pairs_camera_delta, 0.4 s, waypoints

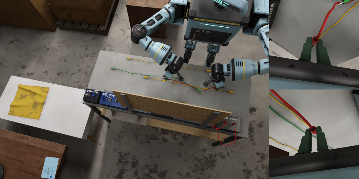R 235 -82 1407, -15 39 91, -66 65 -39, 12. L 564 -13 1341, 32 48 82, -19 -82 55, 12. Base. Camera 1441, -11 -35 -93

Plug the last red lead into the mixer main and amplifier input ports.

R: position x=-6 y=+76 z=-52 rotation rx=-14.2 ry=+19.2 rz=+6.3 grip=-12 | L: position x=-93 y=+52 z=-30 rotation rx=-8.1 ry=-24.0 rz=-1.9 grip=-12 | base forward=+0 left=+0 turn_left=+0.0
